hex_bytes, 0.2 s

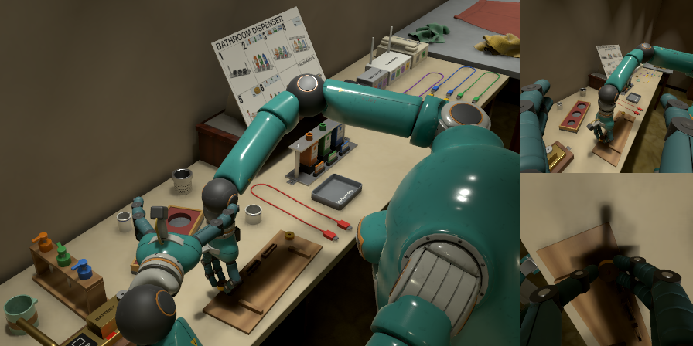R -79 907 957, -1 100 1, -64 -1 77, 17, tips 0 -17 145, 12 16 147, -12 18 147. L -115 547 737, 9 7 99, 100 -5 -8, 126, tips 0 75 145, 12 -74 147, -12 -74 147. Base. Camera 969, 0 54 84, 100 0 0

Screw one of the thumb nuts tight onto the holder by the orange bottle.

6F58A3799800800800FCD800800800800800800800800800800800800800800800000800800800800800800800800800800800800
